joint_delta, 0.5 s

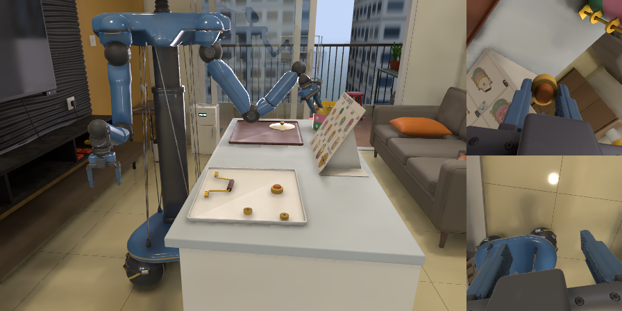R joints 9 4 111 0 -112 -9, 451 -271 788, 5 0 -100, 0 -100 0, 94. L joints 80 27 114 0 -113 118, 176 739 990, 9 46 -88, -32 85 41, 34. Torso joints 607. Base. Camera 1812 16 1361, -93 16 -34, 18 98 -1

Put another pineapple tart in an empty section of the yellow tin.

R500500500500500500500 L616615336499485426498 B500500500
